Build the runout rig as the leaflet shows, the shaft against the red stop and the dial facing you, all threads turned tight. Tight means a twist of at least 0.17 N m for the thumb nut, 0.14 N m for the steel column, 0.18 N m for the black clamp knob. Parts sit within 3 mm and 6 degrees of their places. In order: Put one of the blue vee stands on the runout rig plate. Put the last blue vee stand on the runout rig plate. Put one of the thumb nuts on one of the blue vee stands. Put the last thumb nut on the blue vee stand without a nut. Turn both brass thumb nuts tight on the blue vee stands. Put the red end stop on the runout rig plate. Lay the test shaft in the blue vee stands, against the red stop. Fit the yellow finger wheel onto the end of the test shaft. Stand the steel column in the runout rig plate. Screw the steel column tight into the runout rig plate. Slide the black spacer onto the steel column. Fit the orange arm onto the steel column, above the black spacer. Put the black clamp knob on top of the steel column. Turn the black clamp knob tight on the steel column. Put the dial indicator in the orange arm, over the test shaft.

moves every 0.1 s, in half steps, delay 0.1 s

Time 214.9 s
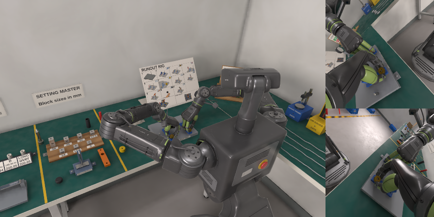C535 R548708506500600500423500437015t514532624i523563625m506561624r490543556l478542551e639655522 L520708490501600500409501459019t516471625i523437626m506436625r490460566l478460559e460639421

Rt509524491 Lt503470488i498513495m499512494
Lt502474489i498512495m499511494r500500497l501500497
Lt502473489i498514495m499512495r500500497
Rt509522492i498486495m500495498 L503496498501504502500r500500497l501500498
L502496499501518502500t502473489i498515495m500512495r500500497l500500498
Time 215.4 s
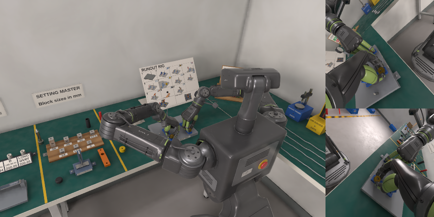C535 R548708506500600500423500437015t514532624i523563625m506561625r490543556l478542551e639655522 L520708490501600500409501459015t516468624i524438625m505438624r490460562l479460556e460639421

Rt509521493m500496498 L502496499500530500500i497514495r500500497l500500498
L502496499500536500500t501475490i497513496l500500498
Rt508520493i498487495 L502496499500536500500t500476491i497512496m500510496r500499497l500499498
L502496499500536500500t498478492i498512496l500499498e513508527
L501496497500536500500t496479492m501508497
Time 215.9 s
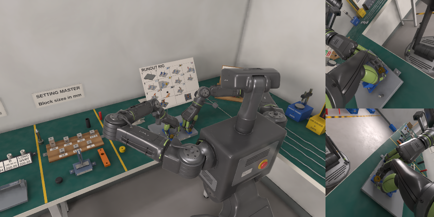C535 R548708506500600500423500437015t514532624i524563625m506561624r490543556l478542551e639655522 L520708490500600500401500487015t520468624i524438625m505439624r490460558l479460553e461643425

L502496499500536500500t495480493i498511496r500499499l500499499
Ri497486495 L502498499500538500500t494481493l500499499
Rt509521492 L502498496500538500500t495482493m500507497
L501496494500536500500t494482494i499511497m500506498r499499499
Rt509522492m500495498 L501496494500536500500e520504530
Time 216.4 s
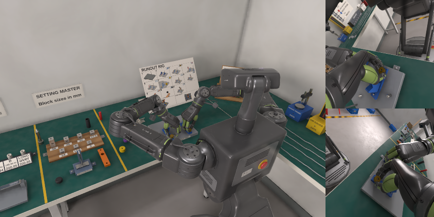C535 R548708506500600500423500437015t514532624i523563625m506561624r490543556l478542551e639655522 L520708490501600500402501522015t519468624i523437625m506440624r490458557l478458551e465646433

Ri498485495 L499496496500538500500t494480493i499512496m500506497r499499499
Rt509523492m500494498 L499496496501538502500t493481493r500499499
L501498497501534502500t493482494i498510497
L502496499500520500500t492483494
Rt509522492i498486495m500495498
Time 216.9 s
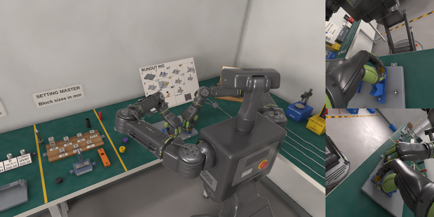C535 R548708506500600500423500437015t514532624i523563625m506561625r490543556l478542551e639655522 L520708490501600500414500552015t519468624i524438625m505438625r490457556l478458551e470647439

Rt509520493m500496498 L501498497
Lt497483494
Rt508519494i498487496 Lt498488496i499507498m501505498
Lt499497499i500502499m500502499
Rm500496499 Lt500501500i500499500m500499500
Lt500503500i500496500m499497500
Lt500505500i500494500m500494500r500500501
Rt508517494i499488495m500497498 Lt500506500i499494500m500493500r500501502l500500503
Ri499488496m500497499 Lm501495500r500502506l500501503
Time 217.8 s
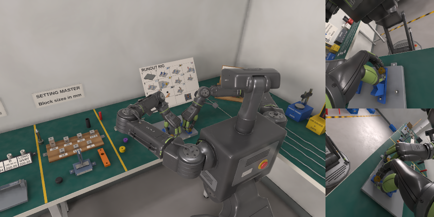C535 R548708506500600500423500437015t514532624i523563625m506561625r490543556l478542551e639655522 L520708490501600500415501553022t515472624i525434625m505435625r490457556l478458551e471647440

Rt508516495 Lt500502500i499499500m501498500r500501504l501502506
Rt508518494 L501498497500498500500r500503504l501501504
Rt508520493i498486495m500495498 L501498497501494502500r500502503
L501498497501482502500r500502503l500500502e492490488
Rt508519493 L501498497500454500500r500500502
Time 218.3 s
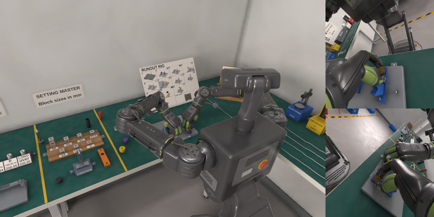C535 R548708506500600500423500437015t514532624i523563625m506561625r490543556l478542551e639655522 L520708490500600500414501552030t515476624i523431626m506430625r490460562l479460557e470647440

Ri498487495m500496498 L501498497500428500500r500500502
L499498496500418500500r500499501l500500501e462484439
L499498496500418500500r500499501
Rt508521492i498486495 L501498497500418500500r500499501
Rt508523492m500495498 L503498498502418499500l501501501e482458452
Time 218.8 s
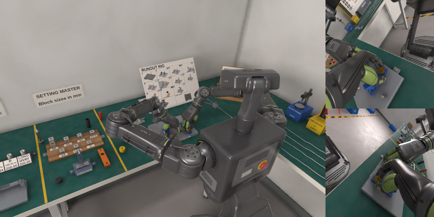C535 R548708506500600500423500437015t514532624i524563625m506561624r490543556l478542551e639655522 L520708490500600499400500490030t515476624i523431626m506430625r490460565l478460559e462643427

Rt509523491i497485494 L503498498502424499500
L502498499501430502500r500500501
L502498496500450500500
hold
hold
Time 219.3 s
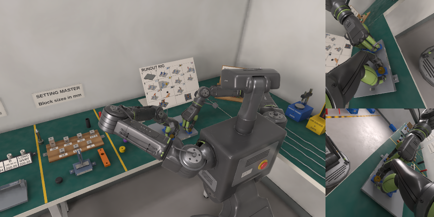C535 R548708506500600500423500437015t514532624i523563625m506561624r490543556l478542551e639655522 L520709490500600500427500432030t515476624i523431626m506430625r490460566l479461560e462629419

hold
Lt500499500i500502500
Lt500495500i500505500m500504500
L502498499500498500500i500505500
Lt500496500i500506500m500504500
Rt509524491m500494498 Lt500496500i500505500m500504500
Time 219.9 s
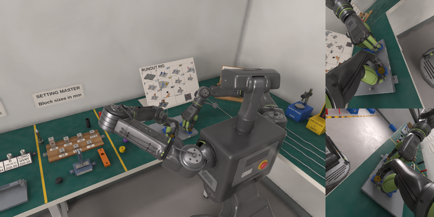C535 R548708506500600500423500437015t514532624i523563625m506561624r490543556l478542551e639655522 L520709490500600500429500430024t515472624i523435626m506433625r490460566l479461560e462628419

Lt500496500i500502500m500504500
Lt500501500i500500499m500504500
Lt501492498i499506498m500502499r500500499l500500499
Rt508523492i498485495 Lt502480493i498512496m499507496r500500497l500500497
Lt502477492i498513496m499508496
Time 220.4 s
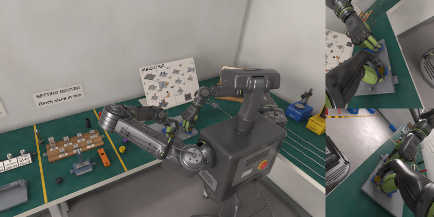C535 R548708506500600500423500437015t514532624i523563625m506561625r490543556l478542551e639655522 L520708490500600500429500430019t515471625i524437625m506437625r490460566l479461560e462628419

Lt502477492i498513496m499509496r500500497l501500497
Rt509522492i498486495m500496498 Li498514496r500500497l501499497
Rt509521493 Lt503478492r500500497
Rt509520493 L502496499500510500500i498513496r500500497l500500498
Rt508519493i499487495 L502496499500526500500t503479493i498512496m501507497r500500497l500500498
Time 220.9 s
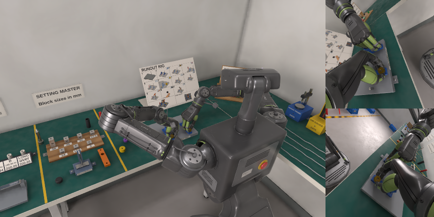C535 R548708506500600500423500437015t514532624i523563625m505561624r490543556l478542551e639655522 L520709490500600500428500431015t514469624i524439626m505438624r490460561l479460555e462628419

Rm501496499 L502494499501534502500t503481493i498511496l500500498
L502494499501536502500t502482494i498510496m500505498r500499498l500499498
Rt508521492i497486495 L503494498500536500500t500484495r500499498l500499498e500528514
Rt508522492m500495498 L503494498501536497500t499482494i498512496
L503494498502538499500t498480493m500506498r499499499l500499499
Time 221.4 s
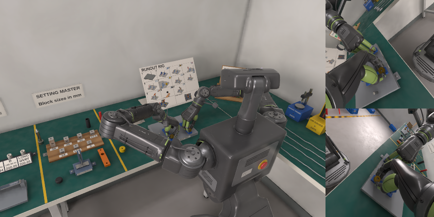C535 R547708506500600500423500437015t514532624i523563625m506561625r490543556l478542551e639655522 L520708490500600500410500457015t518469624i524438625m505439624r491460557l479459552e460637421

L502494499500538500500t498477492i498513496
L502494499500536500500t496478492r499498499
L503496498500536500500t495480492e511508524
L503496498500538500500t493482493
L503496498501538502500t492484494i497511496m501504498r500499499
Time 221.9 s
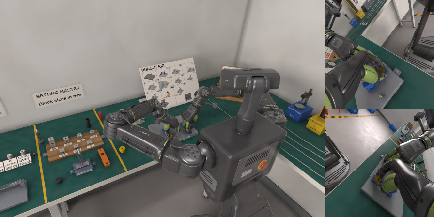C535 R547708506500600500423500437015t514532624i523563625m506561625r490543556l478542551e639655522 L520708490501600500400501490014t521468624i525439626m505439624r490458556l478458551e462643426

L500494500503536501500t491484494i498509497
L500496500500536500500t490485495
L499496503500528500500i499508497
Lt489485494
Lm500507497
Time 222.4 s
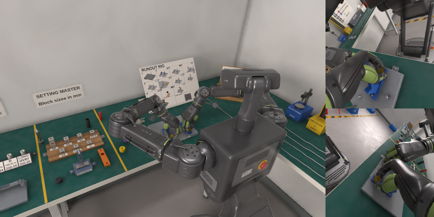C535 R548708506500600500423500437015t514532624i523563625m506561625r490543556l478542551e639655522 L520708489501600499402501520013t521467624i524441625m506437625r490457556l478458551e465646432

hold
Lt491486495m500508497
Lt494493498i499503499m500504499
Lt500501500i500499500m500499500
Lt500502500i500498500m500497500
Lt499504500i500496500m500495500
Lt497506500i500493500m500494500r500501502l500501502
Lt495506500i499492500m500497500r500501504l501503503
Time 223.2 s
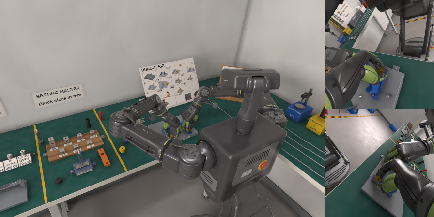C535 R548708506500600500423500437015t514532624i523563625m506561625r490543556l478542551e639655522 L520708490501600500402501521018t521470624i525438625m506435625r490457556l478458551e465646433

L501498497r500503505l501502505
Lt497502500i499498500r500501506l500501503
L501498497501496502500l500500502
L501500497501490502500t499500500i500501500r500500504l500500502
L501500497500466500500e486486476
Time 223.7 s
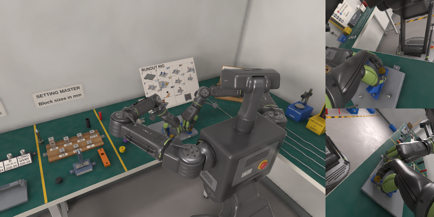C535 R548708506500600500423500437015t514532624i523563625m506561625r490543556l478542551e639655522 L520708490500600500402500519030t516476624i523430625m506431625r490460563l478461556e465646433

L499500496500432500500r500500502l501500502
L501498494501412502500l501500502
L501498494500408500500r500500501e484452451
L502496496499432498500
L503496498502470499500l500500501
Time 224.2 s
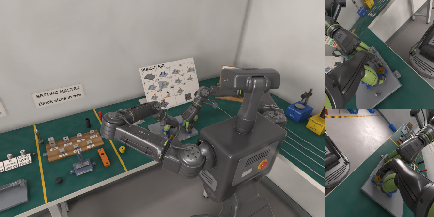C535 R548708506500600500423500437015t514532624i523563625m506561625r490543556l478542551e639655522 L520708490500600500409500458030t516476624i524431625m506431625r490460566l479461559e460638421

hold
L502498499500500500500
hold
Lt499496500i500504500m500504500
hold
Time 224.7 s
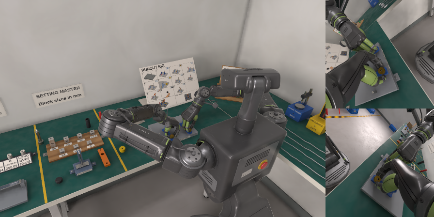C535 R548708506500600500423500437015t514532624i523563625m506561625r490543556l478542551e639655522 L520708490500600500415500447030t516476624i524431625m506431625r490460566l479461560e460635420

Rt509522492i499486495m499494497 Li500504500m500504500
Lt500497500i500504500m500504500
Lt500497500i500504500m500504500
Lt500497500i500504500m500504500
Lt500499500i500501500m501500500
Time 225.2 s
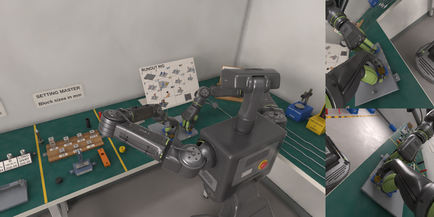C535 R548708506500600500423500437015t514532624i524563625m505560624r490543556l478542551e639655522 L520708490500600500415500447020t515471624i524437625m506437625r490460566l479461560e460635420

Lt501486496i499506498m500505497r500500498l500500499
Lt503474490i498512495m499511494r500500497l501500497
Lt504468486i498515494m499514493
Lr500500497l501499497
Lt504469486i497516494m500515493r500500497l501499497
L502496499500510500500
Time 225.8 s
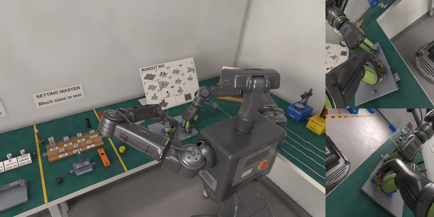C535 R548708506500600500423500437015t514532624i524563625m505560624r490543556l478542551e639655522 L520708490500600500415500447015t515468623i524439625m506439624r490460562l479460556e460635420

L502496499500524500500t504470487m499514494r500500497l500500498
L502496499500534500500t503472489i498515495l500500498
L503496498500536500500t501474490i498514495m499512495r500499497l500500498
L503496498500536500500t500476491i498513495m500510496l500499498
L502496496500536500500t498479492i498513496m501508497r500499498
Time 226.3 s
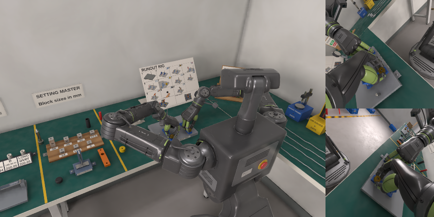C535 R548708506500600500423500437015t514532624i524563625m505560624r490543556l478542551e639655522 L520708490500600500405500470014t519468624i524438625m505441624r490460558l479460553e460640423

L502496496500536500500t496481493i498512496m501506497r500499498l500499499e511510524
L502496496500538500500t494482493i498512496m501505497l500499499
L502496496500538500500t492483494i498511496r499499499
Ri497485494m501495498 L501496494500538500500m501505498r499498499
L501496494500538500500t496482494i498513496
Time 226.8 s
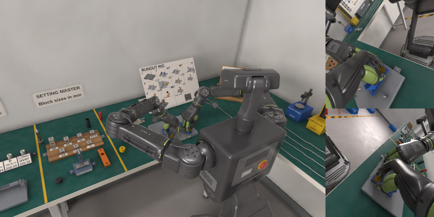C535 R548708506500600500423500437015t514532624i524563625m505560624r490543556l478542551e639655522 L520708491500600500400500504015t517468624i524436625m505441624r490458556l478458551e463644429

L502496492500536500500t497481493m500506497e518506531
L501496494500536500500t497479493
L501496494500538500500m500507496
L500498493498528501500t500480493i498514495
Lt500481493m501505498
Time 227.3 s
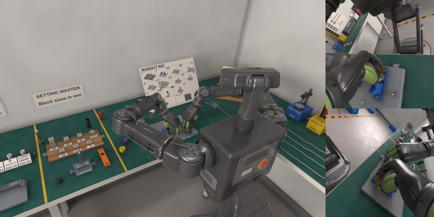C535 R548708506499600500423500437015t514532624i523563625m506561624r490543556l478542551e639654522 L520708491501600500407501537014t514468624i523436626m505441624r490457556l478458551e468647436

Rt509523492 L499498491499504503500
Rm499494498
Lt500483494i499513496m500503499
L496498491t500491497i500506498m500501499
Lt504502501i500499500m500499500
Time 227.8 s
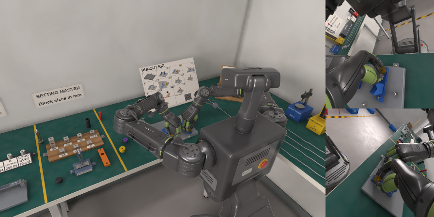C535 R548708506499600500423499437015t514532624i523563625m505561625r490543556l478542551e639654522 L521708491500600500409500540012t510467623i523437625m506443624r490457556l478458551e469647438

Rt509521492 Lt504504501i499497500m500497500
Lt504505501i499495500m500495500
Lt504507500i500494500m500491500r500502502l500501502
L497498495500498500500t503506500i501496500m500490501r500501504l500501503
L499498498t502504500i501499500r500502507l501502506
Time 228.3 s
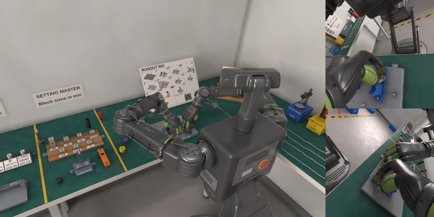C535 R548708506499600500423500437015t514532624i523563625m505561625r490543556l478542551e639655522 L520708490500600500409500541026t514474624i523431626m506435624r490458557l478459552e469647438

Lt500501501m500497501
L502500499500496500500r500500504l500500503
L501500497501490502500t500499500m500501500r500500502l500500502
L499498496501472502500r500500502l500500502e487492480
L501498497500446500500
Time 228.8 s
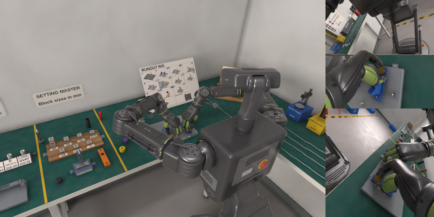C535 R548708506500600500423500437015t514532624i523563625m505561625r490543556l478542551e639655522 L520708490500600500406500534031t515476624i524431625m506430625r490459564l478460558e468647437

L501498497500430500500r500500502e471486452
L499498496500426500500
L501498497500426500500r500501501l501501501e477472451
L502498496500426500500
L502496496500428500500
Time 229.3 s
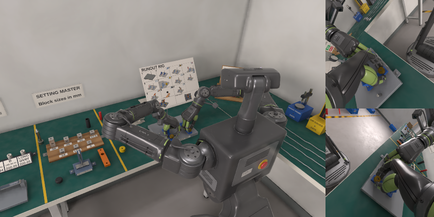C535 R548708506500600500423500437015t514532624i523563625m505560625r490543556l478542551e639655522 L520709490500600500405500469030t515476624i524431625m506430625r490460566l479461559e461642424

L502498496500430500500e506436479
L503496498502446499500
L503496498502474499500
L502498499500492500500
hold
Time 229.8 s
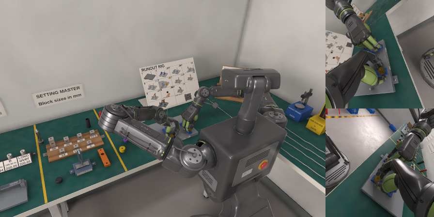C535 R548708506500600500423500437015t514532624i523563625m505560625r490543556l478542551e639655522 L520708490500600500428501430030t515476624i524431625m506430625r490460566l479461560e462628419

hold
Lt500496500i500505500m500505500
hold
Li500506500m500505500
Lt500496500i500505500m500505500
Li500504500m500504500
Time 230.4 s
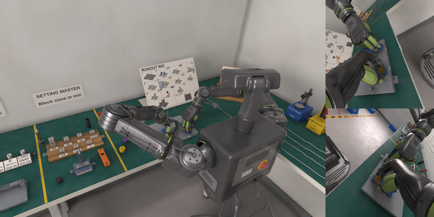C535 R548708506500600500423500437015t514532624i523563624m505560625r490543556l478542551e639655522 L520708490500600500428500430022t515472624i524435626m506435625r490460566l479461560e462628419

Lt500496500i500501500
Lt501490497i499506498m500504498r500500499l500499499
Lt502478492i498512495m500510495r500500497l500500498
Lt502477491i498513495l501500497
Lt502481493i498512496m500510496r500500497l501499497
L501496497500506500500t503480493r500500497l501499497
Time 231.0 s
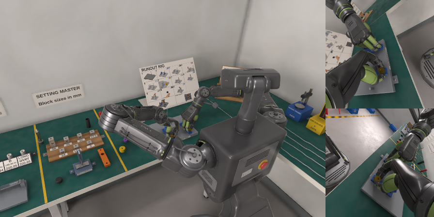C535 R548708506500600500423500437015t514532624i523563624m505560625r490543556l478542551e639655522 L520708490500600500428500430016t515469624i524438625m506438625r490460563l479461557e462628419

L502496499500522500500r500500497
Rt508521492i498486495 L502496499500532500500r500500497l500500498
L501496497500536500500t502481494r500499497l500500498
L502496496500536500500
L502496496502536499500t499483495i498511497m500507497r500499497l500499498
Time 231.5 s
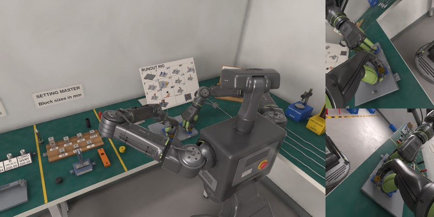C535 R548708506500600500423500437015t514532624i523563625m505560625r490543556l478542551e639655522 L520708490500600500414500450015t518469624i524438625m506439625r490460559l479460554e460636420

L502496496502538499500t498481494i498512497m500508497l500499498e504520517
Rt508522492i498485495 L502496496500538500500t497480493i498513496r500499498
L502496496500538500500t496479492l500499499
L501496494500538500500t494482494m500506497r500499499l500499499
L501496494501536502500t492484494i498511496m500505497r499499499
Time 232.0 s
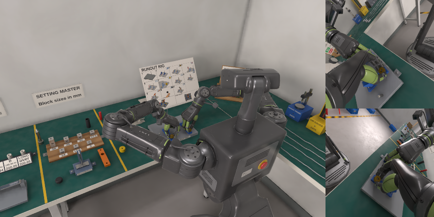C535 R548708506500600500423500437015t514532624i523563625m505560625r490543556l478542551e639655522 L520708490501600500402501479014t521468624i524438626m506440625r490458557l478459552e461642425

L502496496501536502500t491486496i498510497m500505498r499498499
Rt508521493i498486495m501495498 L500496500500536500500t491487496i498507498
L498496501500538500500t491487495m500507497r500499500e518502531
Rt508520493 L498496501501530502500t490487495i499506498
Rm500496498 L499496503501514502500t489489496m501506498
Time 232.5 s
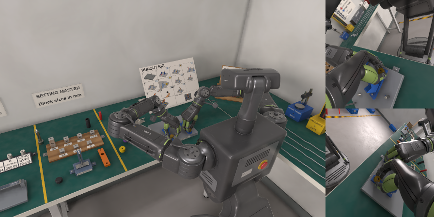C535 R547708506500600500423500437015t514532624i524563625m506561625r490543556l478542551e639655522 L520708489501600500401501517015t520468624i524440626m506438625r490457556l478458551e464645431

Rt508519493i497487495 L500498500t492488496m500507497
Rt508519494 Lt495486495i498508497
hold
Rt508522493i498486495m500495498 Lt497492498i499504499m500504499
Lt500499500i500501500m501500500
Lt500502500i500498500m501498500
Lt500504500i500496500m500496500
Rt508520493 Lt499507500i500492500m500493500r500501502l500501501
Lt499507500i499492499r500502503l500502504
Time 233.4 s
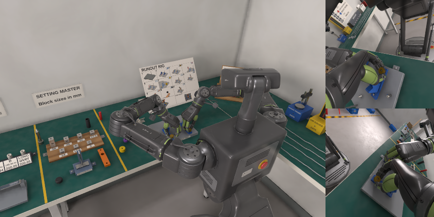C535 R548708506500600500423500437015t514532624i522563625m506561625r490543556l478542551e639655522 L520708490500600500402500520021t516471624i525436626m506435626r490457556l478458551e465645433

Rt508519493i499487495m500496498 Lt499503500i499496499r500502506l501503504
Li499500500m500499500r500501504l501501505
L502498496500498500500
L502498496500494500500r500500502l501500503
Rt508522492i498485495m500494498 L501498497500474500500m500501500r500500502l501501502
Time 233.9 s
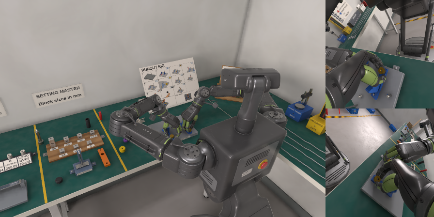C535 R548708506500600500423500437015t514532624i524563625m506561624r490543556l478542551e639655522 L520708490501600500402501519031t515476624i524430626m506430626r490459561l478461556e465645433

L501500497501438502500r500500502l500500502
Rt508523492 L499500496501416502500r500500502l500500502e473474446
Rt508522492m500494497 L499496496500410500500r500500502
Rt508521493i497486495m500495498 L502496496500424500500e491454465
Rt508520493 L503496498502460499500r500501501
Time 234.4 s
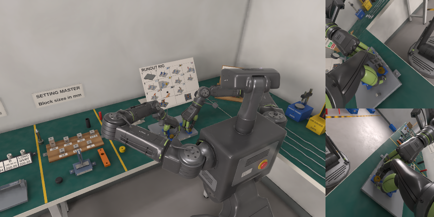C535 R547708506500600500423500437015t514532624i524563625m506561625r490543556l478542551e639655522 L520708490499600500407499462031t515476624i524431626m506431626r490459565l478461559e460640422

Rt508519493i497487495m500496498 Lr500501501
hold
Rt508519494
Rt508521493i498486495m500495498 Lt500496500i500506499m500506499
Rt508522492m500494498
Lt500496500i500506500
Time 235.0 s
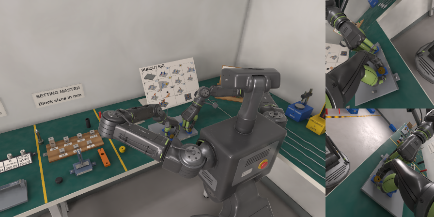C535 R548708506500600500423500437015t514532624i523563625m506561624r490543556l478542551e639655522 L520708490500600500415500447030t515476624i524431626m506431626r490460566l479461560e460636420

Lt500496500i500504500m500504500
Li500499500
Lt500496500m500499500
Lt500498499i500503499m500501499
Rt508521493m500495498 Lt501486496i499509498m500507497r500500498l500500498
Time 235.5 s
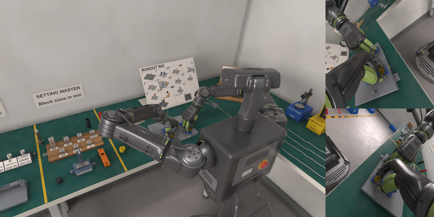C535 R547708506500600500423500437015t514532624i523563625m506561625r490543556l478542551e639655522 L520708490500600500415500447020t515470624i524435625m506436625r490460566l479461560e460636420

Lt501484494i499511497m500510496r500500497l501500497
Lt501483494
Lt502480493i498511497m500510496r500500497l501499497
Lt502478492i498512496m499511495r500500497
L502498496500504500500t502477492m499512495l501500498
Rt508520493i498487495 L502498496500520500500i498512496r500500497l500500498
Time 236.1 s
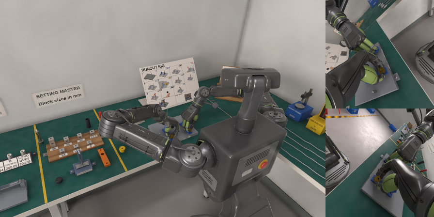C535 R547708506500600500423500437015t514532624i523563625m506561625r490543556l478542551e639655522 L520708490500600500415500447015t515468624i524438625m506438625r490460562l479460556e460636420

L503496498500532500500l500500498
L503496498500536500500
L502496496500536500500t501477491i497513496r500499498l500499498e508520523
L502496496500536500500t499476491r500499498
L502496496500538500500t498477491m501509496
